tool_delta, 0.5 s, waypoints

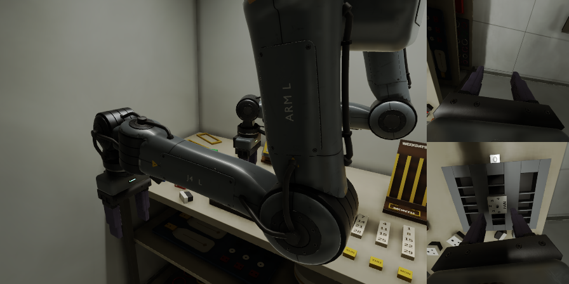R 109 408 816, 2 100 -1, -48 0 -88, 55. L -179 368 499, 0 100 0, -58 0 -81, 60. Base. Camera 500, 0 35 94, 100 1 0

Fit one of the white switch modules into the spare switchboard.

R433486507504511437491 L501499500500500500500 B500500500
